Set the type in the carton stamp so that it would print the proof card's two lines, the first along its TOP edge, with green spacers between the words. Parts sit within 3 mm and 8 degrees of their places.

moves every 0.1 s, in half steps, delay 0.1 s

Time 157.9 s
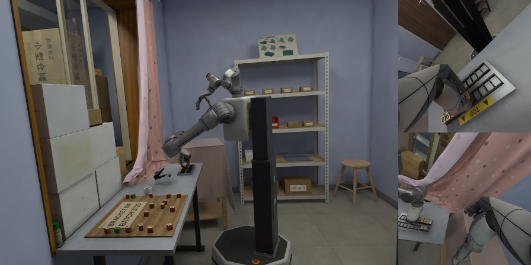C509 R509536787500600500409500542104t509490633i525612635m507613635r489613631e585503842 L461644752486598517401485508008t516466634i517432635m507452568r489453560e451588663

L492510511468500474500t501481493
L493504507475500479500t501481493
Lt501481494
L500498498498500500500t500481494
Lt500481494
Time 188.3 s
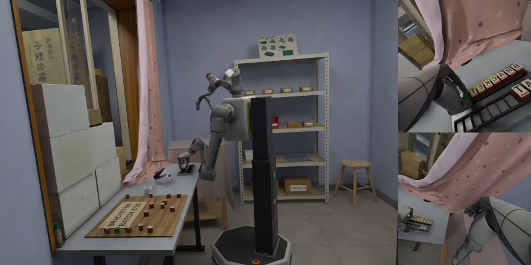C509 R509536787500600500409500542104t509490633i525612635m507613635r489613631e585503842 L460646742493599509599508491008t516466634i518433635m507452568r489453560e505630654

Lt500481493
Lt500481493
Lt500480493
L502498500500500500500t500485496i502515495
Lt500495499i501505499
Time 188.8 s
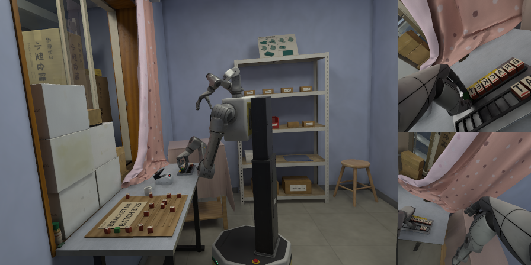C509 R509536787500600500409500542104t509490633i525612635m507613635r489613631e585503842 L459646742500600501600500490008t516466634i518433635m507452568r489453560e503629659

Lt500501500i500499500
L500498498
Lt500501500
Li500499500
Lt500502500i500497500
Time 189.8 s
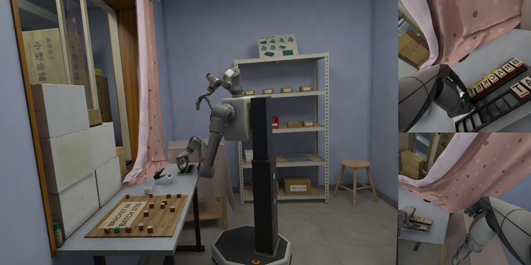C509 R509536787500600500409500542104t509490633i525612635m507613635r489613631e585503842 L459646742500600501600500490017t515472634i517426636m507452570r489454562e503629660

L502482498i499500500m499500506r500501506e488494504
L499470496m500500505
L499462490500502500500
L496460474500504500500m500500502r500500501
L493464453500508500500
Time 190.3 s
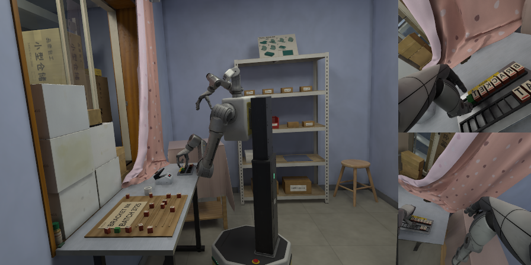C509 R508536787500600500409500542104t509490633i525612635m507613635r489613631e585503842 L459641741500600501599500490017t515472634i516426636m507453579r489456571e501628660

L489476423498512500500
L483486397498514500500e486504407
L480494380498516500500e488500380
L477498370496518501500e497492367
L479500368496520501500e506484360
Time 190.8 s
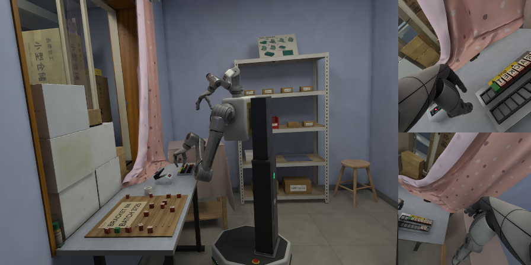C509 R509536787500600500409500542104t509490633i525612635m507613635r489613631e585503842 L455635720499600500598501478017t515472634i516426636m507453580r489457571e499629640

L478500368496520501500e511472355
L478498368496518501500e517460352
L478498368498518500500e524444349
L478500368498518500500
L478500368498520502500
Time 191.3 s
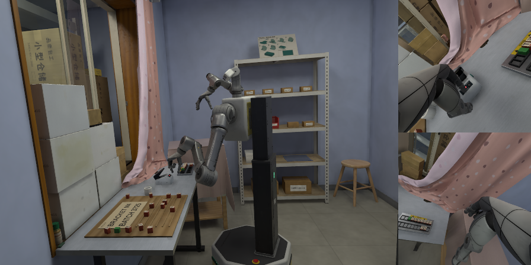C509 R508536787500600500409500542104t509490633i525612635m507613635r489613631e585503842 L449635680499600497591500459017t515472634i516426636m507453580r489457571e506615592

L478500368496520503500
L478498368496518503500
L479498370498518500500
L479500370498518502500
L478500368498518502500
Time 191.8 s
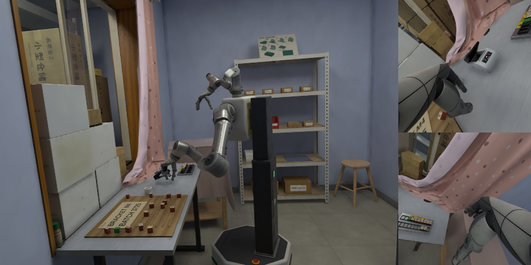C509 R508536787500600500409500542104t509490633i525612635m507613635r489613631e585503842 L444635648497600495583500444017t515472634i516426636m507453580r489457571e517592564

L479498370498518502500
L479498370496520503500
L479500370496520503500
L479500370498518502500
L482498375498518502500
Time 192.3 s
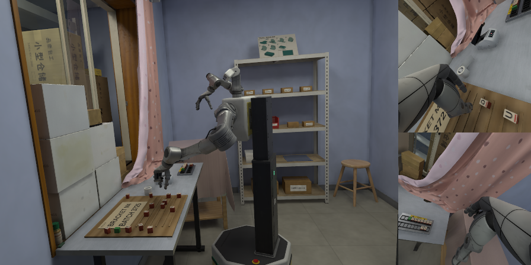C509 R508536787500600500409500542104t509490633i525612635m507613635r489613631e585503842 L438635612495600494571500430017t515472634i516426636m507453580r489457571e523554548

L486496405498514502500e430354518
L488496435498508500500e424390533
L490498447496506501500e475466512
L493498453496506501500e540544482
L497496452500508500500e561576475
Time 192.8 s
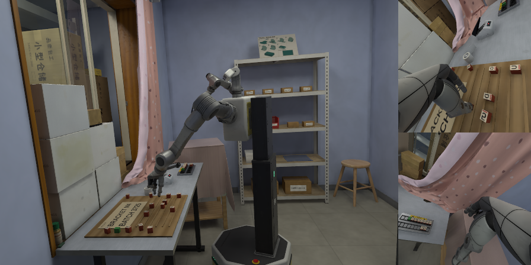C509 R508536787500600500409500542104t509490633i525612635m507613635r489613631e585503842 L433635588492599493563500422017t515472634i516426636m507453580r489457571e510523550

L493498428500510500500
L485500397498516500500
L478500378498520502500
L477498372498520502500e489568508
L481500369496518503500e463550511
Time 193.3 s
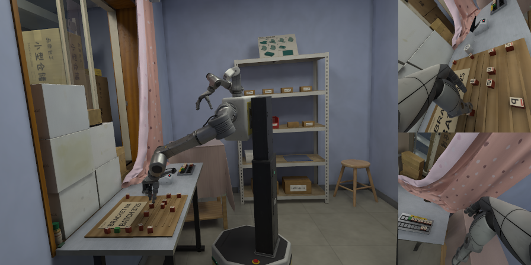C509 R508536786500600500409500542104t509490633i525612635m507613635r489613631e585503843 L430635565490599495553501415017t515472634i516426636m507453580r489457571e523547547

L481500371496518501500e442546519
L483504385496516501500e423544524
L484510403496514501500e418538532
L489514429496510501500e422530532
L496516456496506499500
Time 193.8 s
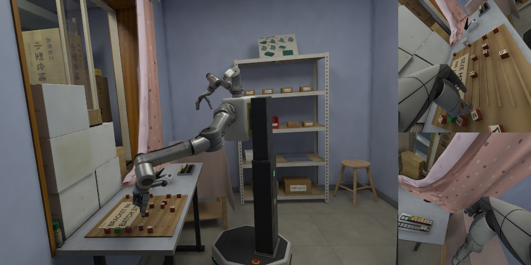C509 R508536786500600500409500542104t509490633i525612635m507613635r489613631e585503842 L424638532487599497537502407017t515472634i516426636m507453580r489457571e504562554

L499514480
L503512492
L504506497496500501500
L502502500
hold
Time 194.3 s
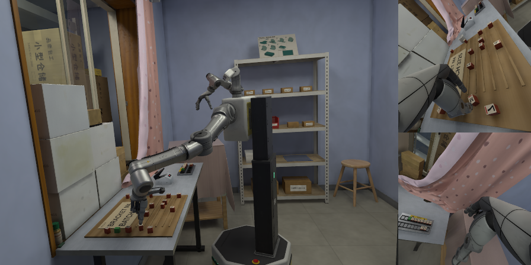C509 R508536786500600500409500542104t509490633i525612635m507613635r489613631e585503842 L424641528487599496536501407017t515472634i516426636m507453580r489457571e500564556

hold
hold
hold
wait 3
L504496501
hold
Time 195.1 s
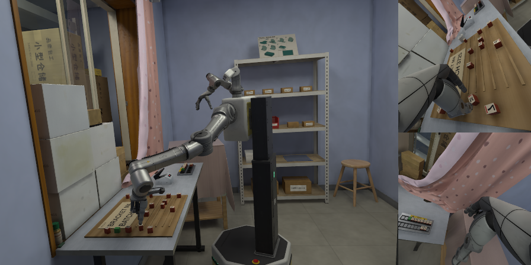C509 R508536786500600500409500542104t509490633i525612635m507613635r489613631e585503842 L424641528487599495536500407017t515472634i516426636m507453580r489457571e500564556

L502496502
L502496502
hold
L502504502
L502512500500498500500
L504520499
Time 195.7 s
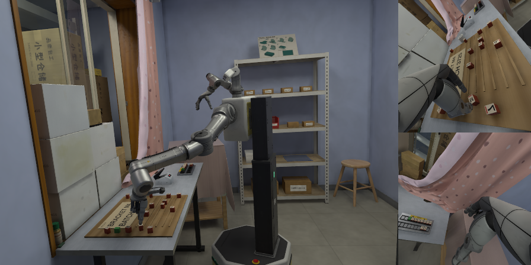C509 R508536786500600500409500542104t509490633i525612635m507613635r489613631e585503842 L424642528487599495536500407017t515472634i516426636m507453580r489457571e500564556

L502522502
L502520502
L502514502
L504506499
L502500502
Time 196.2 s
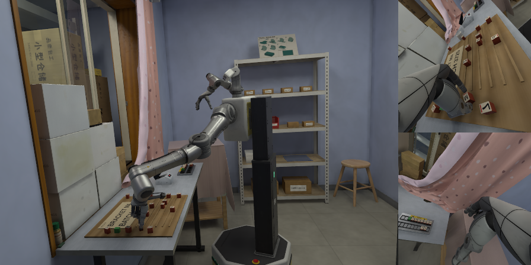C509 R508536786500600500409500542104t509490633i525612635m507613635r489613631e585503842 L424648528487599495536500407017t515472634i516426636m507453580r489457571e497568559

hold
hold
Lt500499500i500501500
Lt501496500i500505500
Lt501495500i500506500
Lt501495500i500506500
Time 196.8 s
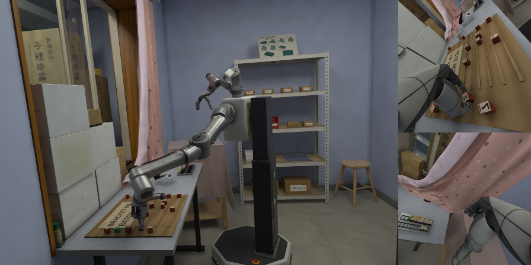C509 R508536786500600500409500542104t509490633i525612635m507613635r489613631e585503842 L424648528487599495536500407013t515470634i516429636m507453580r489457571e497568559

Lt501496500i501507500
Lt500496499i501506498
Lt501489497i502512496m500500497r500500498
Lt502481494i503518493r500500497
Lt502479493i503519493m500500496r500500497
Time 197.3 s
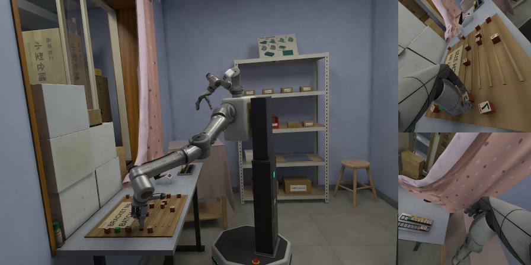C509 R508536786500600500409500542104t509490633i525612635m507613635r489613631e585503842 L424648528487599495536500407009t516468634i517433635m507453579r489457570e497568559

L502492500t502479493i503520493m500500497r500500497
L502484502t502480493m500500497r500500497
L502474502t502480494m500500497r500500497
L504462501t502480494m500500497r500500497
L505454509500502500500t502480494m500500497r500499497
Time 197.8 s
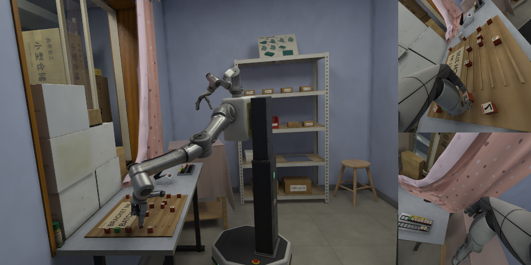C509 R508536786500600500409500542104t509490633i525612635m507613635r489613631e585503842 L424644528487599495536500407008t516467634i518433636m507453574r489456565e499567558

L507450521500506500500t502480494m500500497r500499497
L511454547500514502500t502480494m500500497e543460475
L517464576498522502500t502480494m500500497r500499498e551458474
L523478602496528503500t502480494m500499498e547464477
L526490622496534503500t502480494m500499498r499498499e538472484
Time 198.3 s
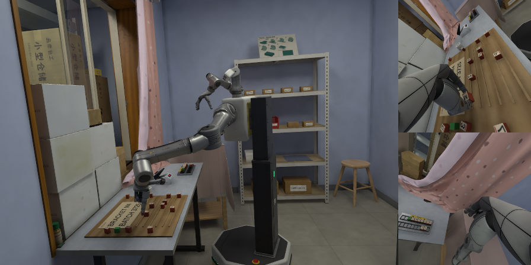C509 R508536786500600500409500542104t509490633i525612635m507613635r489613631e585503842 L427633543485599494522497402008t516467634i518433636m507452569r489455561e512555550

L527494631499536504500t502480493e531480489
L528496633499538504500t502480493e515484494
L528498633499538504500t502480494e504490497
L526498636499538504500t502480494e494494501
L528498633499538506500t502480494e484492502
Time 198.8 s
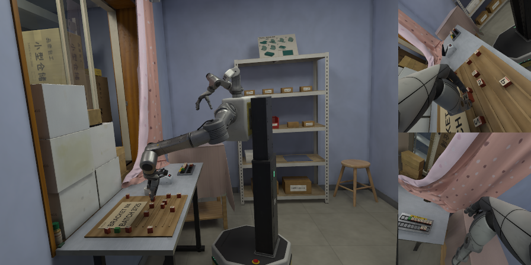C509 R508536786500600500409500542104t509490633i525612635m507613635r489613631e585503842 L433633579480598496488494401008t516467634i518433636m507452567r488453560e516550548

L528498633499538506500t503480493e473494506
L528498633499538506500e465500509
L526496634501538506500e452506515
L526498634501540506500
L524498634501538506500
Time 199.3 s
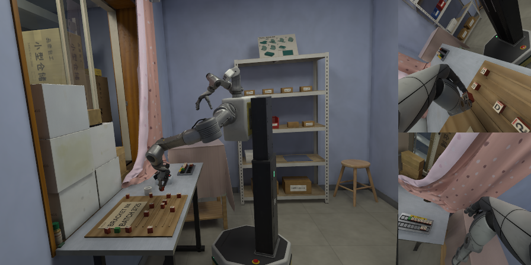C509 R508536787500600500409500542104t509490633i525612635m507613635r489613631e585503842 L439633612476597501458491410008t516466634i518433636m507452567r488453560e509549550

L524498634501538506500
L526496634501538506500
L526496634501538508500
L524498634503538508500
L523498632503538506500
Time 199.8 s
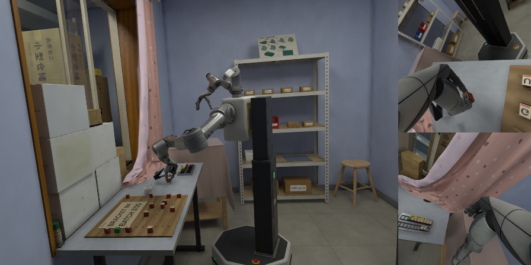C509 R508536787500600500409500542104t509490633i525612635m507613635r489613631e585503842 L445633648472596510430487430008t516466634i518433636m507452567r488453560e492561559

L525498632503538506500
L525498632503538506500
L525498632503538506500
L525496630503538506500
L525496632505536505500e439558624
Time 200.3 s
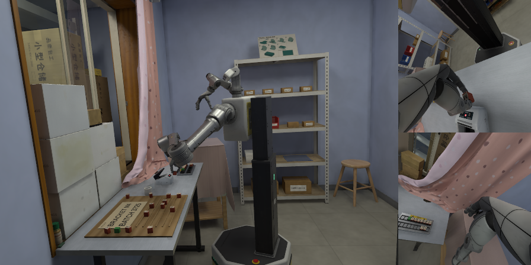C509 R508536787500600500409500542104t509490633i525612635m507613635r489613631e585503842 L451633684473594521410483459008t516466634i518433636m507452567r488453560e472582582

L525498630505536505500e446548629
L527498629505538505500e451534635
L525498626505536505500e457522634
L524498620505534503500e466514628
L519498598505528503500
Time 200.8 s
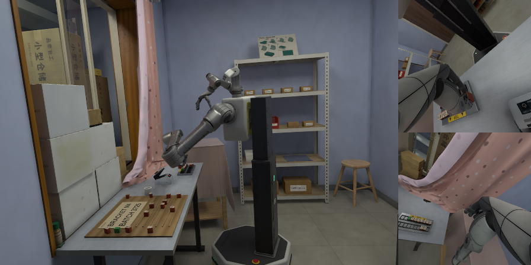C509 R508536787500600500409500542104t509490633i525612635m507613635r489613631e585503842 L457633720478592533402480492008t516466634i518433636m507452567r488453560e457593617

L515496575505522503500
L511500545504514501500
L505504521
L503510506502502500500
L502514498
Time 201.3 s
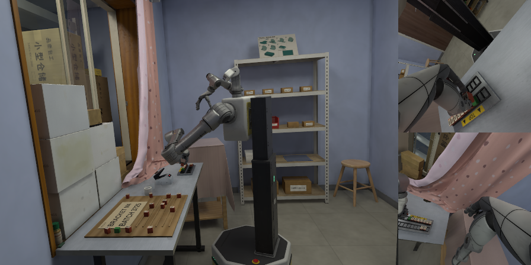C509 R509536787500600500409500542104t509490633i525612635m507613635r489613631e585503842 L460634736482591537402479506008t516466634i518433636m507452567r488453560e453594637

L499514496
L500512498
L502510498
hold
hold
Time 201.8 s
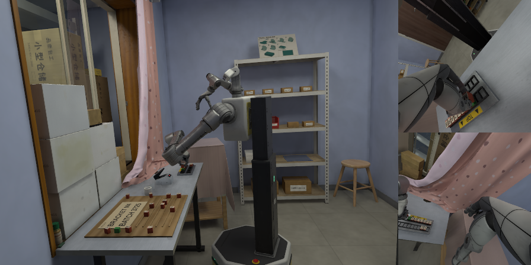C509 R509536787500600500409500542104t509490633i525612635m507613635r489613631e585503842 L460638736482591538402479506008t516466634i518433636m507452567r488453560e454595637

hold
hold
L499500496
L499500494
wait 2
L500500498
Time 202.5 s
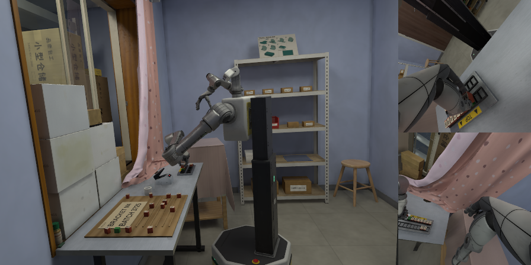C509 R508536787500600500409500542104t509490633i525612635m507613635r489613631e585503842 L460638735482591538402479506008t516466634i518433636m507452567r488453560e454595636

L500510498498498500500
L502520498498496500500
L502520500
L500514500
L500510500
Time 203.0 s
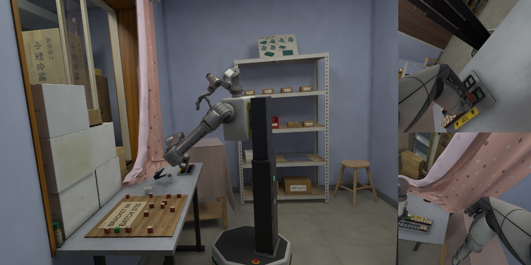C509 R508536787500600500409500542104t509490633i525612635m507613635r489613631e585503842 L460642735482591537402479504008t516466634i518433636m507452567r488453560e455596636

L502506498
L503504495
L505502491
L503502493500500498500
L502502498495500495500
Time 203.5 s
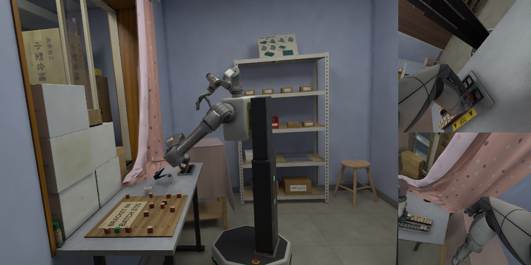C509 R509536787500600500409500542104t509490633i525612635m507613635r489613631e585503842 L460643735482591537402479504008t516466634i517433636m507452567r488453560e456597636

L497504505484500488500
L491506509475500481500
L489508510470500476500
L491506509470500476500
L495502505480500485500
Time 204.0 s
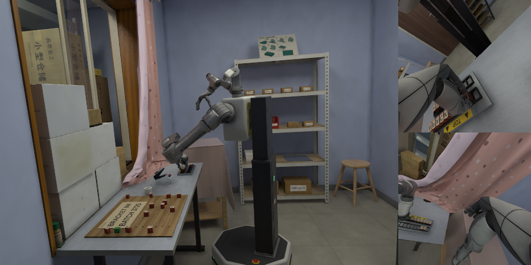C509 R508536787500600500409500542104t509490633i525612635m507613635r489613631e585503842 L459646736497598519400496507008t516466634i517433636m507452567r488453560e453594646

hold
Lt505480494
Lt505480494
Lt504485496i502515495
Lt501495499i500505499
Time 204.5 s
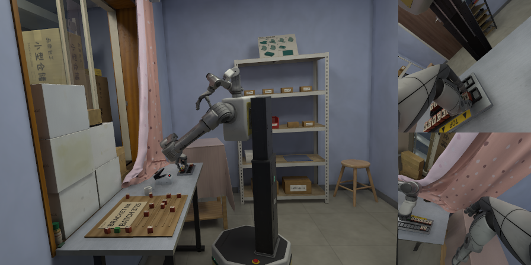C509 R509536787500600500409500542104t509490633i525612635m507613635r489613631e585503842 L459646737501599513400501507008t516466634i517433636m507452567r488453560e452592652

Lt500501500i500499500
hold
hold
Lt500501500i500500499
Lt500503500i500498500
Lt499505500i499494500m500501504r500501503
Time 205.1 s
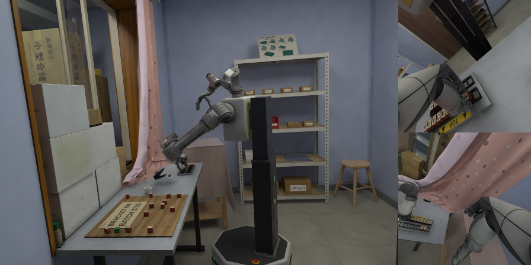C509 R509536787500600500409500542104t509490633i525612635m507613635r489613631e585503842 L458646737501599513400500507012t515469634i517431636m507452567r488453560e452592652

Lm500501506r500501506
Lt500501500i499498500m500500507
Lm500500507r501501506
L500490498m500500502r501502505
L500482498m500500502
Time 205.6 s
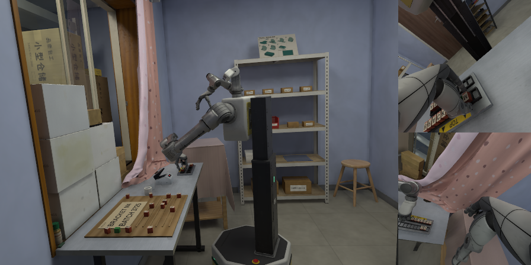C509 R509536787500600500409500542104t509490633i525612635m507613635r489613631e585503842 L458646737501599513400500507017t515472634i516426636m507453576r489455568e452592652

L501470496m500500502r500501502
L501460490m500501504
L494452471m500500502
L488454447m499500502
L482462416498500498500
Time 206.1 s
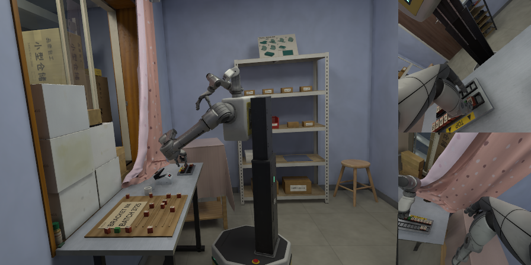C509 R509536787500600500409500542104t509490633i525612635m507613635r489613631e585503842 L457636733501599513400500507016t515472634i516426636m507453579r489457571e450589649

L478472390496502499500m500500501
L473484375
L470494365496502501500e502466389
L469500361494502499500e501448387
L469500361e510448391
